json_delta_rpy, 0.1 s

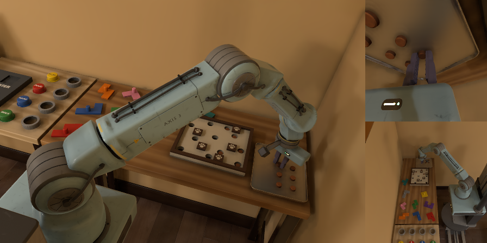R 483 -475 22, 1 1 -100, 52 85 2, 15. Base. Camera -249 -307 726, 74 16 -65, 28 -96 7

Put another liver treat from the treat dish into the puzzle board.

{"arm": {"position": {"x": 0.1, "y": 0.0, "z": 6.6}, "grip": 0.14}}
